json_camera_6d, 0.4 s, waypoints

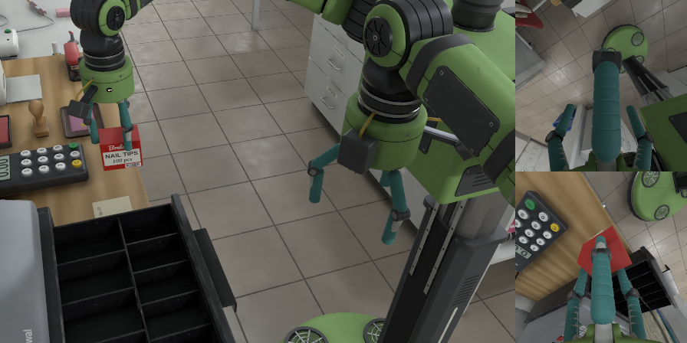R -253 -65 933, -6 77 64, 96 -13 25, 58. L 126 44 635, -6 77 64, -36 -61 70, 102. Camera 712, 6 -77 -64
{"right": {"position": [-0.253, -0.065, 0.933], "rotation": [-0.278, -0.629, 0.726, 0.959, -0.135, 0.250], "gripper": 0.058}, "left": {"position": [0.126, 0.044, 0.635], "rotation": [-0.932, 0.186, -0.310, -0.357, -0.614, 0.704], "gripper": 0.102}}

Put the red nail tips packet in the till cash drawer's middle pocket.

{"right": {"position": [-0.189, 0.031, 0.825], "rotation": [-0.322, -0.624, 0.712, 0.945, -0.165, 0.283], "gripper": 0.052}, "left": {"position": [0.127, 0.044, 0.635], "rotation": [-0.932, 0.186, -0.310, -0.356, -0.614, 0.704], "gripper": 0.102}}
